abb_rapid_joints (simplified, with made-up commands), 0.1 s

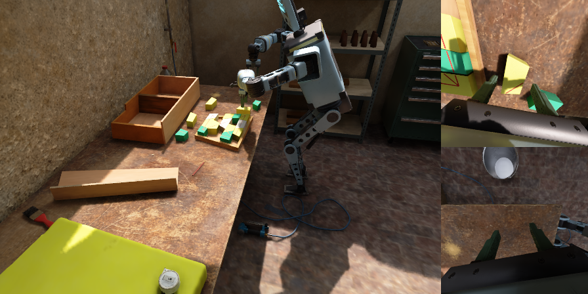R joints 114 56 -96 117 -96 82 139, 450 -262 131, 0 0 -100, -98 -21 0, 61. L joints 103 41 -91 114 75 -84 68, 442 164 83, 0 -1 -100, -10 -100 1, 71. Torso joints 389. Base. Camera 103 2030 1007, 22 -80 -56, -97 -25 -3
T_ROB_R: MoveAbsJ [114.3,56.4,-96.2,116.7,-96.3,82.4,138.5], v10, fine, tool0;
T_ROB_R: g_MoveTo 61.4;
T_ROB_L: MoveAbsJ [102.7,41.3,-90.8,113.9,75.0,-84.4,67.7], v10, fine, tool0;
T_ROB_L: g_MoveTo 70.5;
Set_torso [389.1];
Set_base [0.0,0.0,0.0];

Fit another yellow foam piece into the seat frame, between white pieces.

T_ROB_L: MoveAbsJ [102.1,41.1,-91.1,113.5,74.3,-83.9,67.6], v30, fine, tool0;
Set_base [0.1,-0.1,0.0];
